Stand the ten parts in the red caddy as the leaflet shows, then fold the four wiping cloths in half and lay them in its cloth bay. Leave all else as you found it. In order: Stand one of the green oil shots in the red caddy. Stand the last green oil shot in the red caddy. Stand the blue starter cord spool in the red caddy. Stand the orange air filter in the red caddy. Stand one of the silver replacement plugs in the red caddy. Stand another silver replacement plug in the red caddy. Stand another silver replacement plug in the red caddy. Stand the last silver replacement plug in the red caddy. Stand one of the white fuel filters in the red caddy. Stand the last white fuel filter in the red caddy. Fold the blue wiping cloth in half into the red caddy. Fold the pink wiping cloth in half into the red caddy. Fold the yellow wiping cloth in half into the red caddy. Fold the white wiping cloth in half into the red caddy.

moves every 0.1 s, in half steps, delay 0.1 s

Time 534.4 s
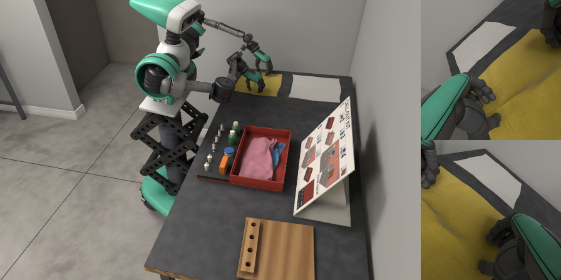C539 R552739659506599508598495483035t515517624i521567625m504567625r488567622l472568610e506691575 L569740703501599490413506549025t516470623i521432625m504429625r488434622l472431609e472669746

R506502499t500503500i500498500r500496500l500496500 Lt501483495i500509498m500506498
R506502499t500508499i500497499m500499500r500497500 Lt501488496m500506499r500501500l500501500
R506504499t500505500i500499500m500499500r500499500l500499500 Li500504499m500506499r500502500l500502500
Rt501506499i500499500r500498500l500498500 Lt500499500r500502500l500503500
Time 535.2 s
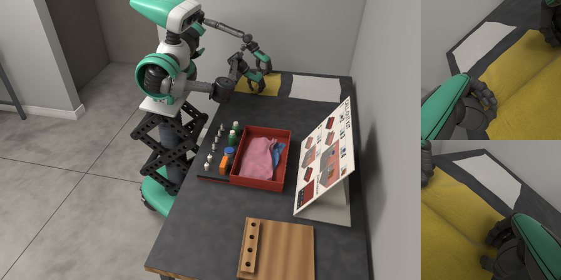C539 R554740658507599508598495483020t515527624i521562625m504563625r488562622l472564610e506691575 L569740703501599490413506549005t516457621i521441624m504435624r488439622l472437609e472669746

Ri500501500m500501500l500500499 Lt500505502i500498501
Rt500509497i500496499m500498499r500494500l500494500 Lt500505502r500502500
Rt501517495i500492498m500495499 Li500499501l500501500
Rt501519494i499490498m500494499 Lt499506501r500501500
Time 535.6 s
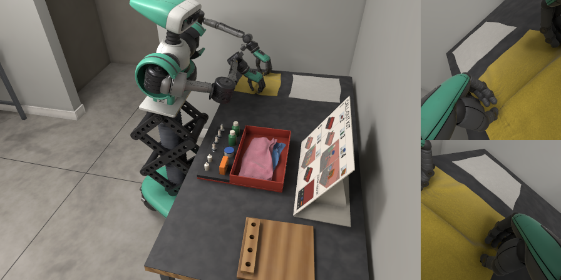C539 R553740658507599508598495483014t515532623i521560624m504562624r487560622l472562609e506691575 L569740703501599490413506549008t516459622i521439625m504435625r488441622l472439609e472669746

Rt501512496 Ll500501500
R499500502t500503499i500497499r500498500l501498500
Rt500499501i500498500m500499500r500497500l501497500 Lt500505502
Rt500496502i500499500
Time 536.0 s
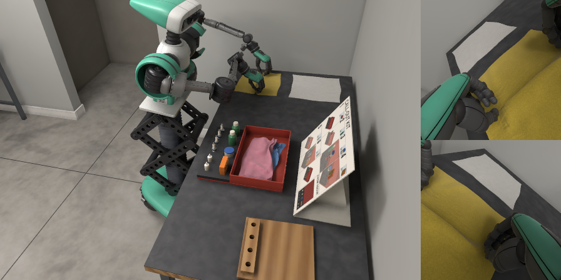C539 R554740658507599508598494483000t516544620i521554624m504557624r488556622l472558610e506691575 L569740703501599490413506549009t515461622i521439625m504436625r488442622l472440609e472669746

Rt500495503i500501501m500500501l500498499 Li500499500
Rt500495502r500498500l500498499
Rt500496502
Rm500499500r500498500l500498500
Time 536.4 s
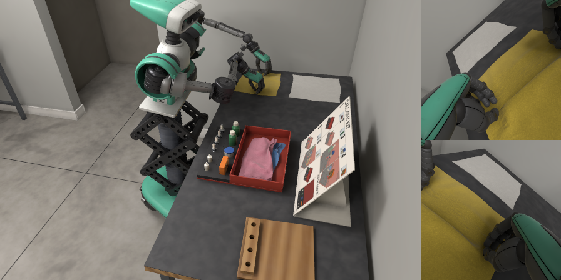C539 R553740658507599508598494483004t515538623i521555625m504557625r487553622l473555609e506691575 L569740703501599490413506549009t516461623i521438625m504435625r488442622l472440609e472669746

Rt500498501
hold
Rt500498500r500499500
hold
R500492500 L499498502
R499484502m500500501 L497488500
R497482500t500497501i500503501m500503501r500503500l499503501 L496482502t499507501i500499500m500499500r500498500l500498500
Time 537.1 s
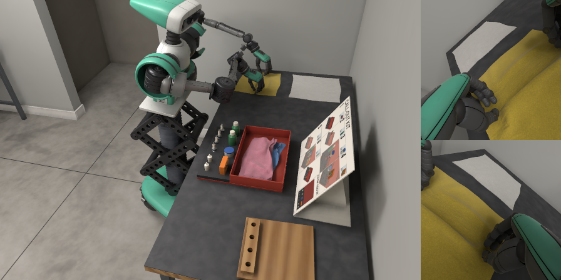C539 R553738658507599508598494483005t515535624i521555625m504556625r487552622l473553609e506690575 L568739704501599490413506549012t516464624i521438625m504436625r488442622l472440609e471668746

R494486501t500492501i500510501m500509501r500512500l499509501 L493480503499498502500t499508501i500495501m500496501r500493500l500493500
R493492500t500488501i500515501m500514500r500517500l499515501 L492484501t500510500i500493500m500494500r500490500l500490500
R494496501t500489500i500513500m500512500r500513499l500517500 L492492501t500509500i500493500m500495500r500490500l500490500
R496504502r500510500l501511499 L494504501m500497500
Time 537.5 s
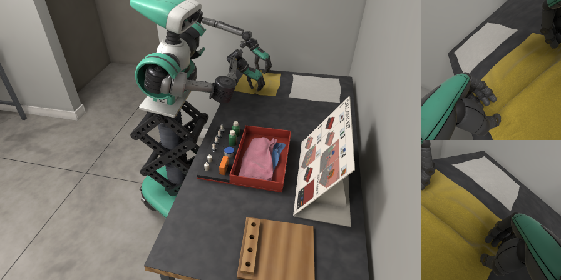C539 R552736659507599508598494483031t515524624i521570626m504570625r487567621l472570610e506690575 L567736704500599489413505548030t515475624i521431625m504430625r488431622l472429609e469668747

R497512500m500503500r500506500l501507499 L497512500
L499512502
R500504500 L500504500l500499500
hold
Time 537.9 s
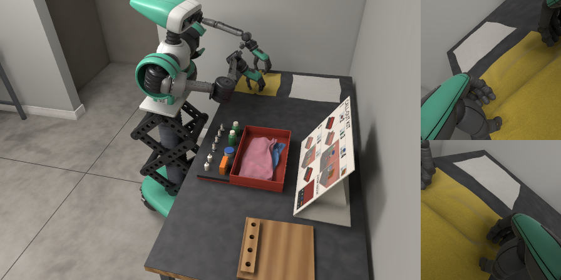C539 R552738659507599508598494483035t515522624i521572625m504572625r487572622l472575609e506691575 L567738704500599489413505548032t515477624i521429625m504430625r488429622l472428609e469668747

hold
L500500500
R500504500 L503502500
R500506500 L507504497
R500508500 L507506497
R500506500 L504508498
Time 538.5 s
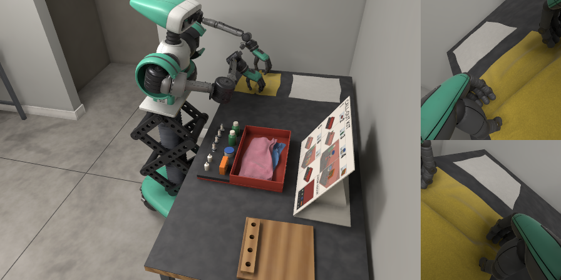C539 R552739659507599508598494483035t515522624i521572625m504572625r487572622l472575609e506691575 L568739704500599489413505548032t515477624i521429625m504430625r488429622l472427609e471668746

R500504500 L500506500
R500504500 L498504499
L500504500
L500506500
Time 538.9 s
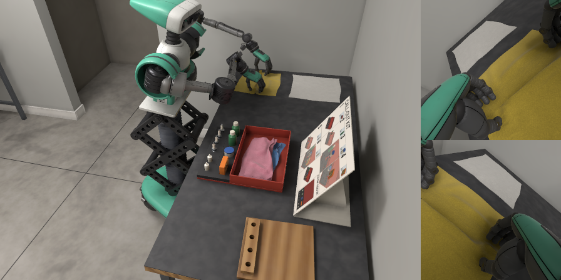C539 R552740659507599508598495483035t515522624i521572625m504572625r487572622l472575609e506692575 L568740704500599490413505548032t514476624i521429625m504430625r488429622l472427609e471668746

R501502498
L500504500
hold
Lt501501501
Rt499499501
hold
Rt499501501i500499500m500498500r500498500l500498500 Lt500499500i500502500m500501500r500501500l500501500
R503504500498500499500t499501500 Lt500496500r500506500l500506500
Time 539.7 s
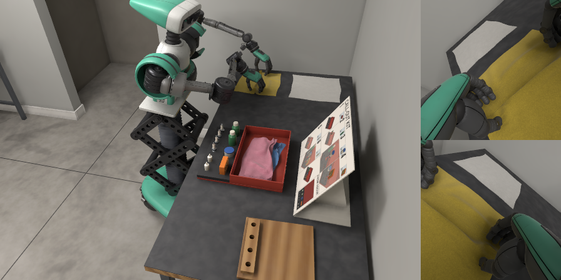C539 R552739659507599508598495483034t515522625i521572625m504572625r487572622l472574609e506692575 L568740704500599490413505548032t515476625i521430625m504430625r488430622l472427609e471668746

R506504499t499503500i500498500 L501504498t500499500i500501500r500501500l500501500
Rt500505499r500495500l500495500 L504504498t500497500i500501500r500504500l500504500
R508504499500500497500t500510498i500497499m500498499r500495500l500494500 L505504496t501490498i500505499m500503500r500503500l500504500
R510504497t500504499i500497500m500497500r500498500l500498500 L505504496500500497500t500496500i500503500r500501500l500501500
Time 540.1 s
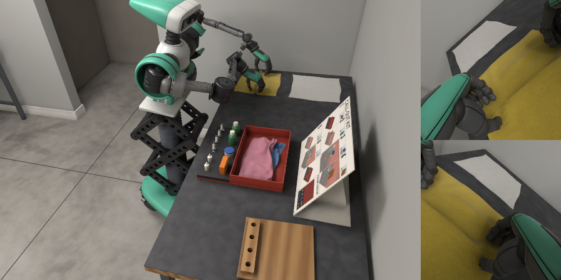C539 R552739659507599507598494483031t515524625i521569625m504570625r487567622l472569609e506691575 L568740704500599490413505548029t515476625i521432625m504431625r488434622l472432609e472668746

R510502497t500508499i500497500m500498500r500497500l500497500 L505504496t501492499i500503500m500501500r500503500l500503500
R510502497500500497500t500501500i500501500r500499500l501500500 L507502497t500501500i500499500m500501500r499500500l501500500
R508502499t500504500i500497500m500496500r500498500l500498500 L507504497498500499500t500496499i500501500r500503500l500503500
R508502499t500504499m500498500r500496500l500496500 Lt501489497i500504499m500503499r500503500l500503500
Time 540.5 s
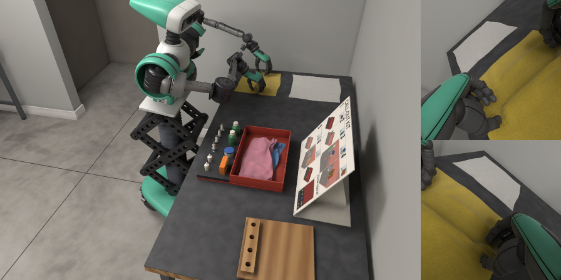C539 R554739659509599507598492483026t515526624i521567625m504567625r487565622l473568609e506691575 L569739703501599489413506548027t515476625i521434625m504433625r487436622l473434609e472668746

R508504499498500499500t500501500i500500501m500499500r500498500l500499500 L504502498t500498500i500503500m500503500r500502500l500502500
R508502499500500497500t500505500i500497500m500497500l500499500 L507502497498500496500t500497500i500501500m500501500r500502500l500502500
R507502497t501507499m500498500r500497500l500497500 L507500497t500495499i500502500m500501500r500502500l500502500
R507504497500502497500t500502500i500498500m500499500r500498500l500499500 L504502498t500497500i500502500m500503500r500501500l500501500
